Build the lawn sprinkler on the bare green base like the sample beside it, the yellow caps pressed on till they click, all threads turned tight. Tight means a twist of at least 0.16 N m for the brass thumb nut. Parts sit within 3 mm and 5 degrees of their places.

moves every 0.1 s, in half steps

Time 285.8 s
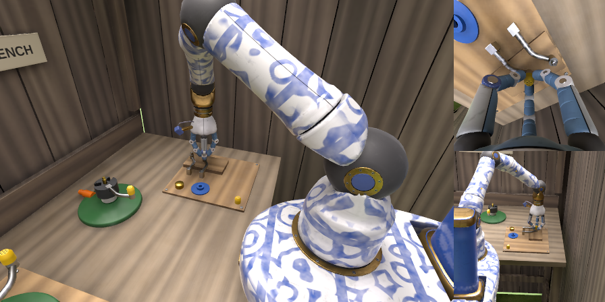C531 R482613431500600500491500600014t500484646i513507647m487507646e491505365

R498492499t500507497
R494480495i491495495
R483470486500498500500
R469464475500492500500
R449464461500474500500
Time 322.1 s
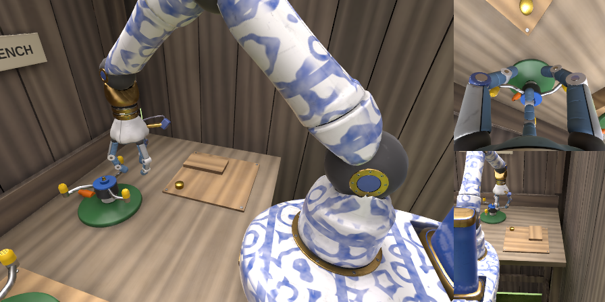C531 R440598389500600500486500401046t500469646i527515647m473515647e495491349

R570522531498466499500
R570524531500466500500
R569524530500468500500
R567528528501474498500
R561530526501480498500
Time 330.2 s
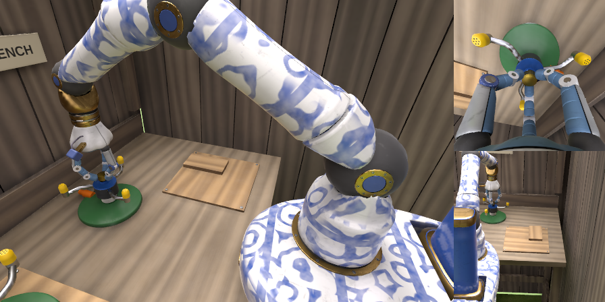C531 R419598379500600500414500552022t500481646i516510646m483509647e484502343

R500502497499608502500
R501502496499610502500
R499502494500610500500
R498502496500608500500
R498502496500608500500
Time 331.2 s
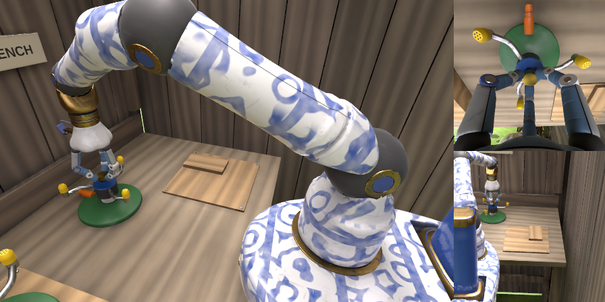C531 R419598379500600500584500555022t500482646i518509646m484509647e478508331

R500502497500610500500
R500502497500610500500
R500504497500610500500
R501504496500604500500i488496495m509492495
R501504496500582500500
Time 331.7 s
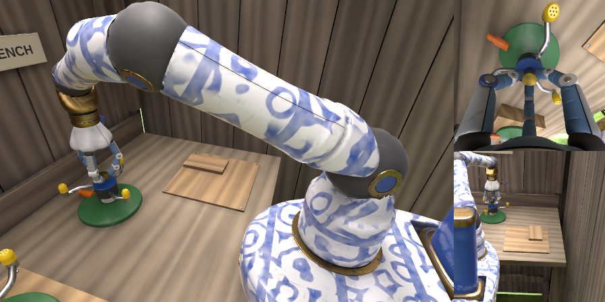C531 R419598379500600500591500459022t500481646i518509646m485508646e476512327

R500502497500556500500
R500502497498530499500
hold
R501502496500502500500
hold
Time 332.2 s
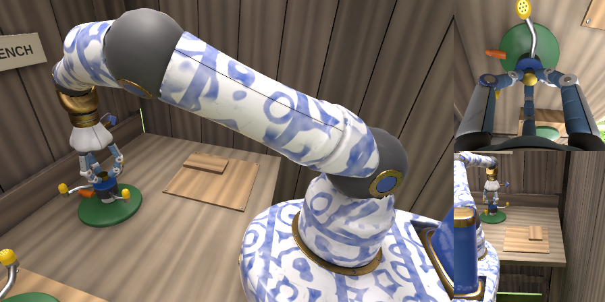C531 R418598379500600500577500436022t500481646i518509646m485508646e475513326

hold
R500500500500500500500
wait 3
R500500500
hold
Ri490495495m509493495
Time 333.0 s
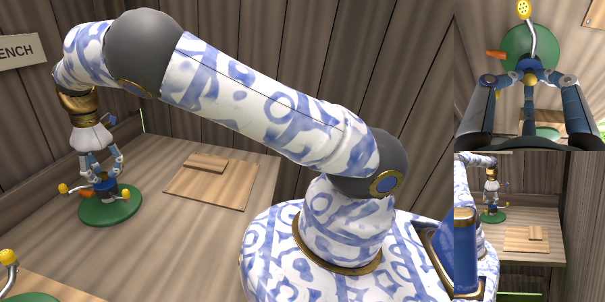C531 R418598379500600500577501436022t500481646i517510646m484508647e475513326

hold
Rm509494496
R501500498500502500500t500504498i495497498m505497498
R501502496498506499500t500499500i500501500m500499500e496510492
R501502496498504499500i501501500m499500500
R500502497500496500500t500499500i501502500m498501500
R501502498500480500500t500499500i501501500m498502500
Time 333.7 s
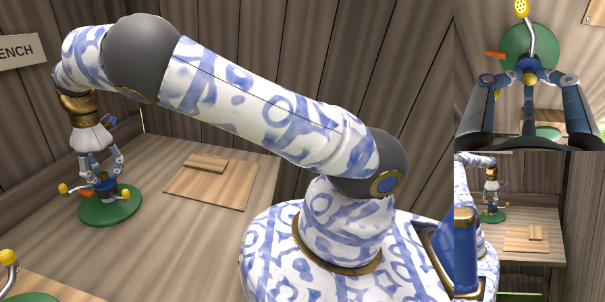C531 R418599379500600500576500435026t500478647i519511646m483508647e475515325

R501500498500460500500t500498500i502501500m497502500
R500500500500434500500i502501500
R502498501500408500500t500499499i501500500
R500498503500394500500m498501500
R499498502500390500500i500501500m498502500
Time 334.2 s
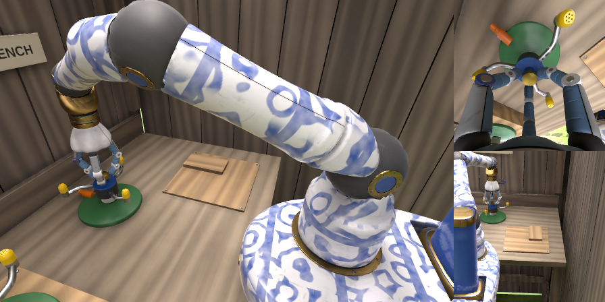C531 R419599379500600500600500498031t500476646i521511646m480510647e477511328

R500500500500390500500t500500501i500501500e507488513
R500500500500390500500t500500501
R500500500500390500500
R502498501499390502500
R502498501500390500500
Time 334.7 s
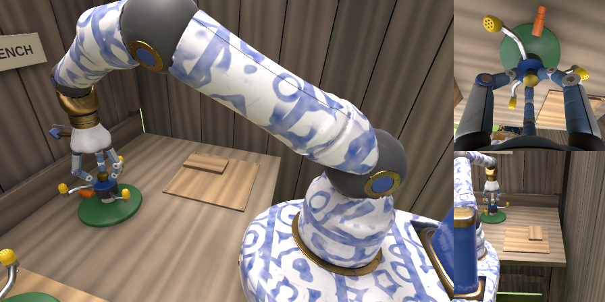C531 R419599379500600500553500585033t500476647i521512646m479512647e479507333

R500498500500388500500
R500500500498390499500
R500500500498390499500
R500498500500390500500
R500498500500390500500
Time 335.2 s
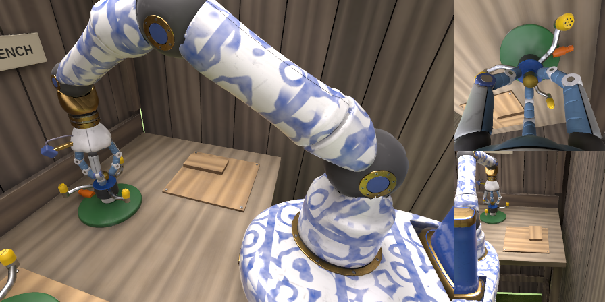C531 R419599379500600500453500588033t500476647i521512646m479512647e482504340

R502500501500390500500e508494519
R500500503500390500500
R500500500498388499500
R500498500498388499500
R500498500500390500500
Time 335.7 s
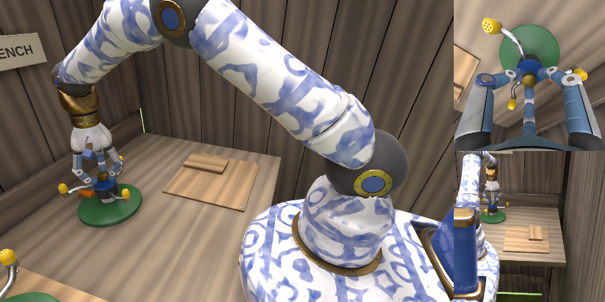C531 R419599379500600500400500503033t500476647i521512646m479512647e485502346

R500500500500390500500
R502500501500390500500
R499500502500390500500
R500498500500390500500
R500500500498390499500
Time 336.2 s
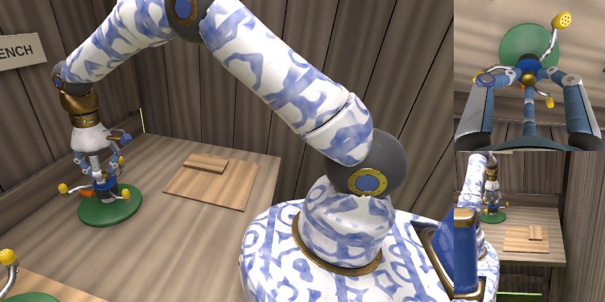C531 R419599379500600500446500416033t500476647i521512646m479512647e488501353

R500500500498390499500
R500500500500390500500
R500500500500390500500
R502500501500390500500e508500519
R502500501500390500500
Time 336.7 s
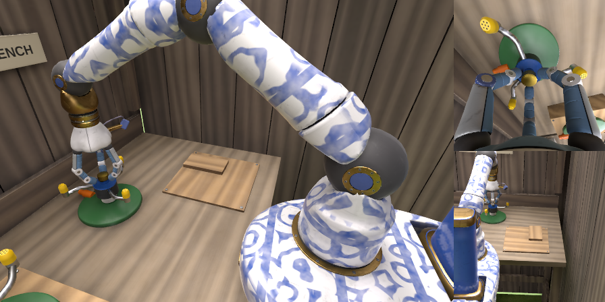C531 R419599379500600500546500411033t500476647i521512646m479512647e490502360

R500500500500390500500
R500500500500406500500
R500498500500432500500
R500498500500462500500
R500500500500486500500
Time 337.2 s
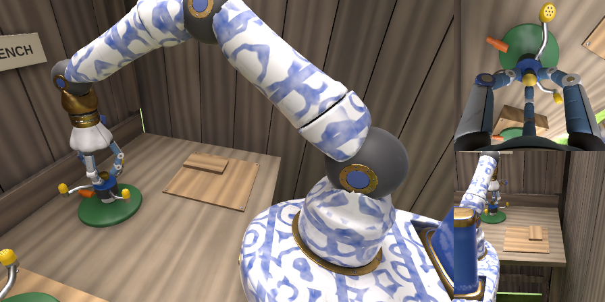C531 R419599379500600500594500465033t500476647i521512646m479512647e491503364

hold
hold
Rt500501500m501500500
R500498500500502500500t500505500i496497500m505498500
R500498500500504500500t500505500
R500500500500506500500t500505500m505497500
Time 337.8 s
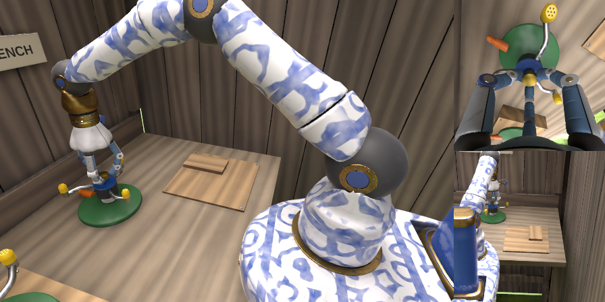C531 R419599379500600500594500465027t500479647i518511647m482511647e491503364

R500500500500512500500t500501500i496497500m505497500
R500500500500530500500t500502499i498499499m502498499
R501500498499550502500t500506497i494497497m506496496
R500500500500576500500t500509496i490495495m509494494
R500500500500598500500t500510495i488495494m511493494
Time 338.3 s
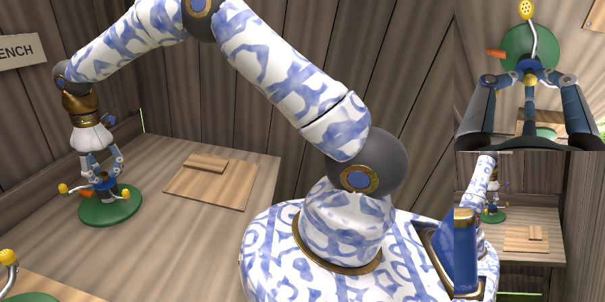C531 R419599379500600500574500432023t500481647i517509646m484510646e491503362

R501500498500608500500t500510496m510493495
R503498500500610500500
R501498498500610500500t500509496i489495495
R501498498500608500500
R501498498500610500500
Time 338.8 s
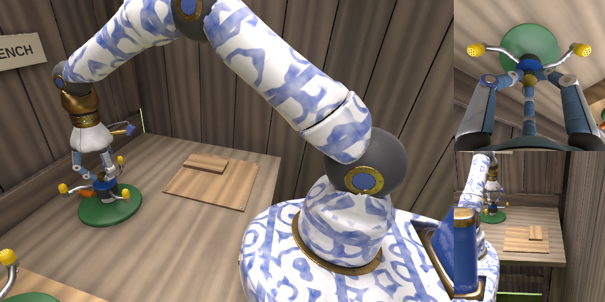C531 R419599379500600500481500402022t500481646i517509646m484509646e488501356

R501500498500610500500
R501500498500610500500
R501498498500608500500
R500498497500608500500
R500500497500610500500
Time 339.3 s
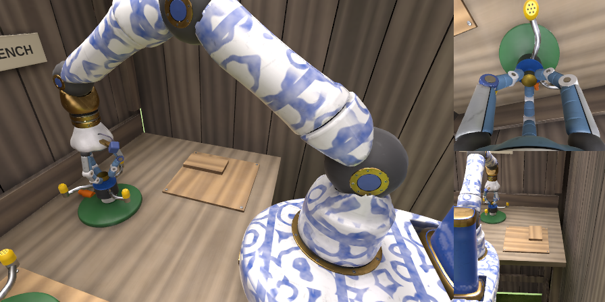C531 R419599379500600500406500466022t500481646i516509646m483509646e486501349

R500500497500610500500
R500498497500610500500
R500498497500610500500
R500500497500610500500
R501500496500610500500
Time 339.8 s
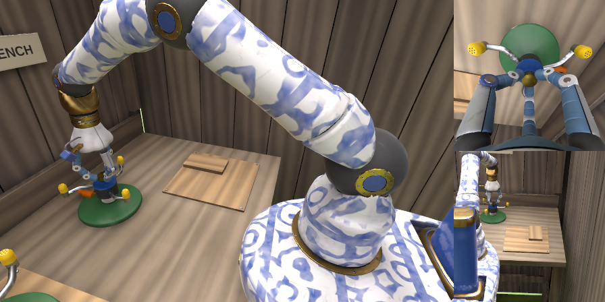C531 R419599379500600500423500564022t500481646i516510646m483509647e483503343

R501500496500608500500i491494496m512494494
R500500497500608500500
R500500497500610500500e488512470
R500500497500610500500
R500500497500610500500
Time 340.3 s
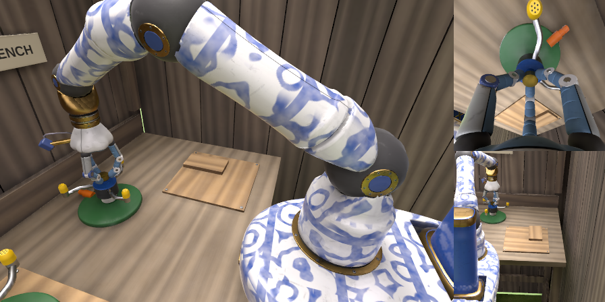C531 R419599379500600500515500599022t500482646i517510646m484511646e480505336

R500500497500610500500t500507497m510491494
R500500497500608500500
R500500497500608500500i488494494
R500500497500610500500
R501500498500610500500
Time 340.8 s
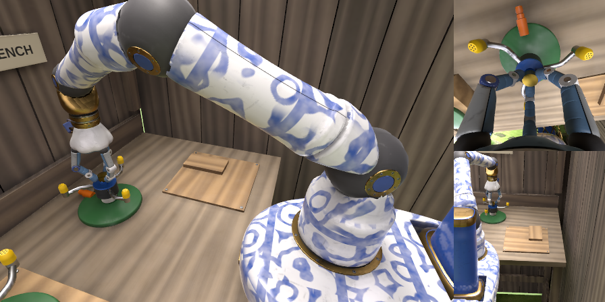C531 R418599379500600500593500538022t500482646i518510646m485510646e478509331

R503500497500610500500
R503500497501610498500e488522477
R501500496500606497500
R500500497498584499500i487496495m508493496
R501500498500556500500
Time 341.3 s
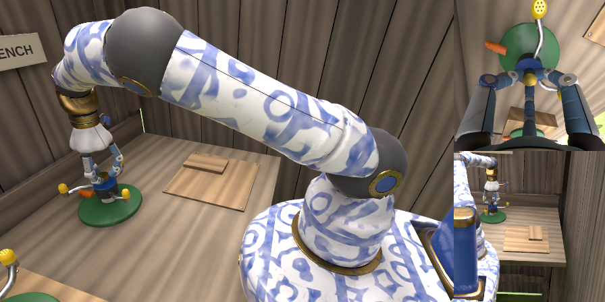C531 R418599379500600500584500446022t500481646i518508646m485509646e475513326

R503500497500528500500
hold
hold
R500500500500500500500
hold
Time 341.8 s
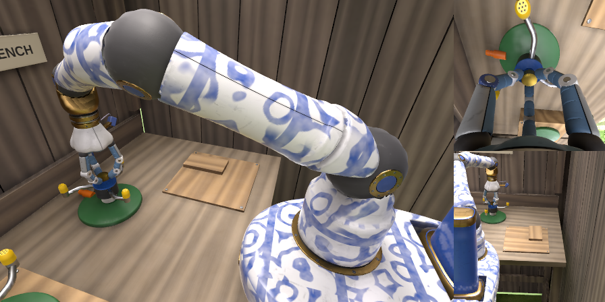C531 R418599379500600500576500436022t500481646i517509646m484509646e475514325

hold
hold
R500500500500500500500
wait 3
Ri489496495m509494496
R500500497500504500500t500504499i494498498m504497498
R501500496t500499500i500500501m500500499e498504493
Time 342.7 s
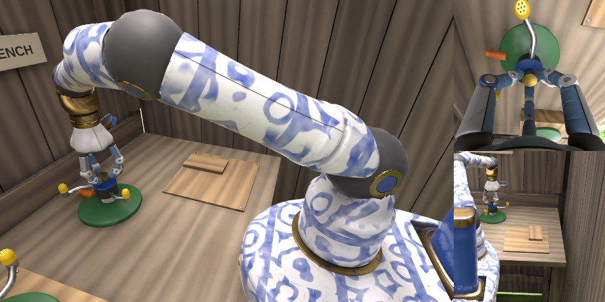C531 R418599379500600500575501434023t500480647i518509646m484509646e475514325

R501500496498500499500i501501500m499500500e497508495
R501502496498492499500t500499500i501501500m498501500
R500500500500472500500t500499499i501501499
R500498500500450500500t500498499i502502499m497502500
R500498500500424500500t500498499i502502499
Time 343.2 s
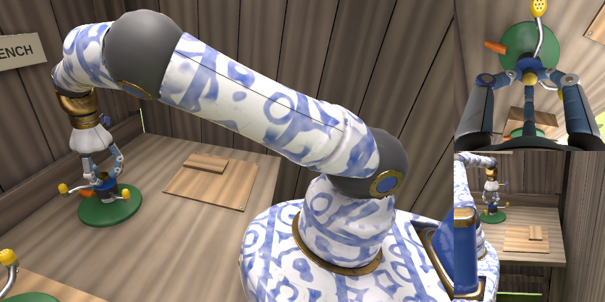C531 R419599379500600500587500451028t500477646i520511646m482510646e475514326

R502500501500402500500t500499500i502501500
R502500501500392500500
R500498500500388500500m498501500
R499498502499388502500
R500500500499390502500
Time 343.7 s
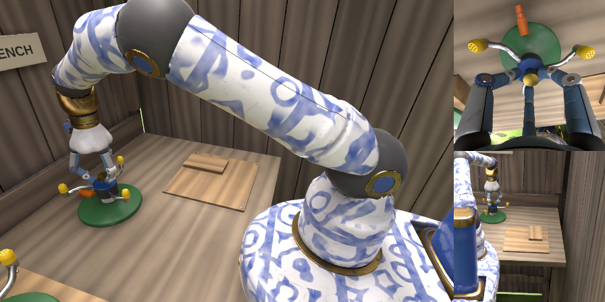C531 R419599379500600500583500555033t500476646i522512646m479512646e478509331

R502498501500390500500e507488516
R500498500500390500500
R500500500500390500500
R502500501500390500500
R500500500500390500500
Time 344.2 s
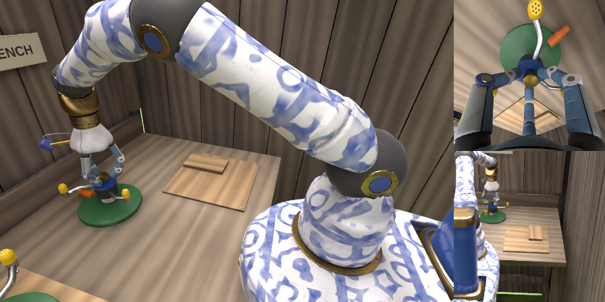C531 R419599379500600500495499600033t500476646i522512646m479512646e481505336

R499498502500388500500
R502498501498388499500
R502498501498390499500
R500500500500390500500
R500500500500390500500
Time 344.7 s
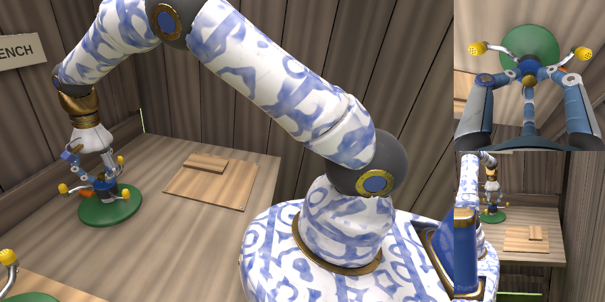C531 R419599379500600500411500545033t500476646i522512646m479512646e484503343

R500500500500390500500
R500498500500390500500e508496519
R500498500500390500500
R500500500498390499500
R500500503498390499500
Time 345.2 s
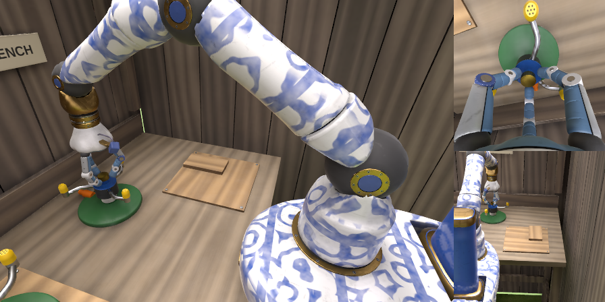C531 R419599379500600500416500446033t500476646i522512646m479512646e486502350

R500500503500390500500
R500498500500390500500
R501498498500390500500
R502500501500390500500
R500500500500390500500
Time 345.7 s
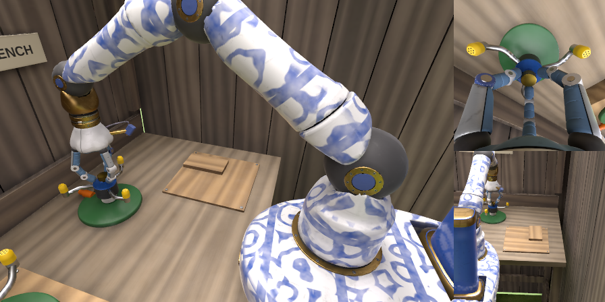C531 R419599379500600500504500400033t500476646i522512646m479512646e489502357

R500500500500390500500
R500500500500390500500
R502500501500390500500
R500500500500394500500
R500500500500416500500
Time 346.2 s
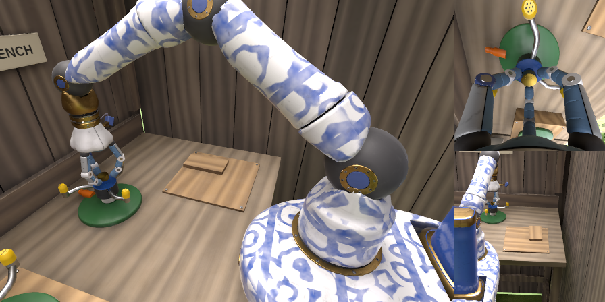C531 R419599379500600500586500449033t500476646i522512646m479512646e491503364

R500500500500444500500
R500498500500472500500
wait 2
R500500500500500500500
hold
Rt500502500i498499500m502499500
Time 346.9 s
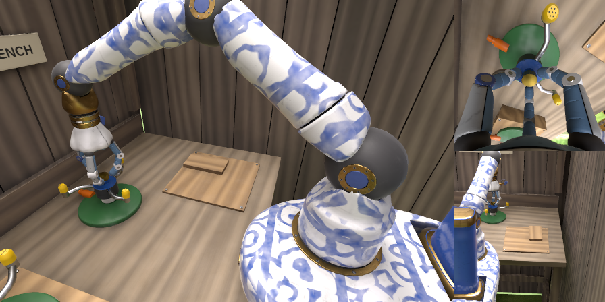C531 R419599379500600500594500467033t500476646i522512646m479512646e492504365

R500500500500502500500t500504500i496498500m504498500
R500500500500506500500t500504500i496498500
R500500500500508500500t500504500i496498500m504498500
R501498498500512500500t500505500i496498500m504498500
R501498498500528500500t500501500i499500500m501500500
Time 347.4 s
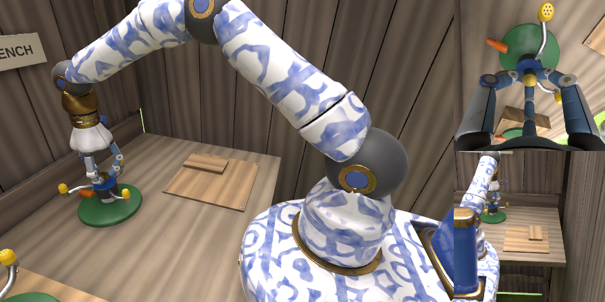C531 R419599379500600500591500458024t500480647i518510647m483510647e492504365

R500500500500548500500t500504498i494498497m505497498
R502500501500576500500t500507496i490495495m508495496
R501500498499598502500t500509495i488495494m510493494
R501500498500608500500i489495495
R501498498500610500500t500508496m508494495
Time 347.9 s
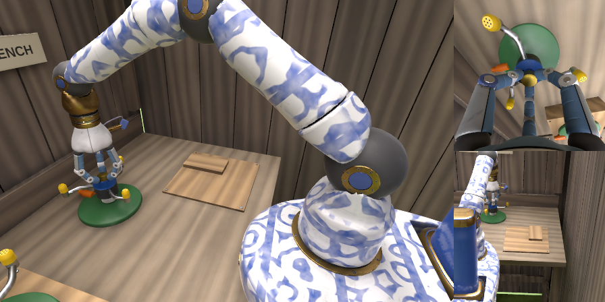C531 R419599379500600500532500405022t500480646i517509646m484509646e490502361

R500498500500610500500i490496496
R500498500500610500500
R501498498500610500500
R501498498500610500500
R501498498500608500500
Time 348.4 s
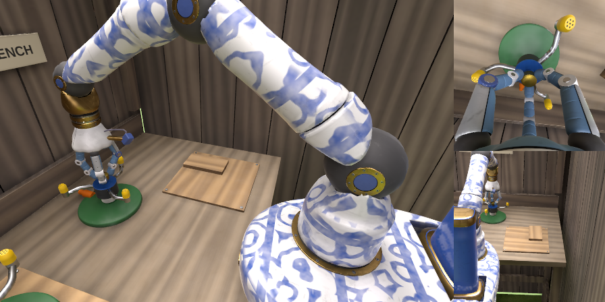C531 R419599379500600500435500424022t500481646i516509646m483509646e488501354

R500500497500608500500
R500500497500610500500
R501498498500610500500t500508497i492495496m510494495
R501498498500610500500
R501500498500610500500e487504469
